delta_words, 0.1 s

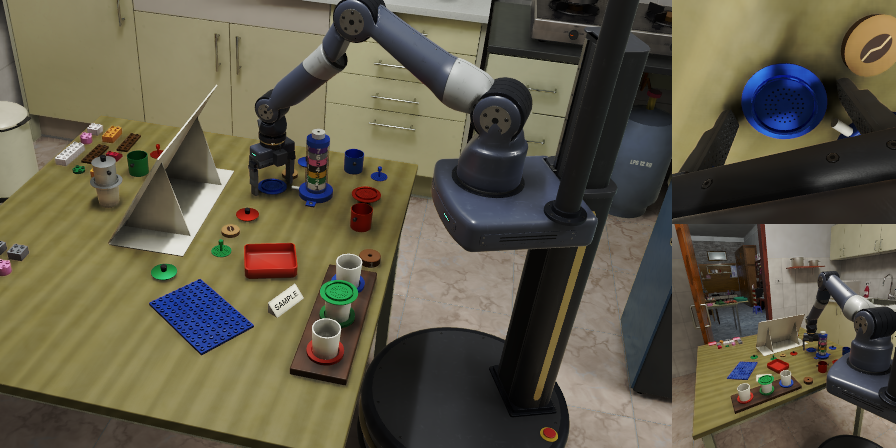R -112 1017 1650, 0 100 0, 78 0 63, 97. Base. Camera 1813, 3 57 82, 100 -5 0

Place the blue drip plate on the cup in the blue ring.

R down 2 tipaway 0 B500500500
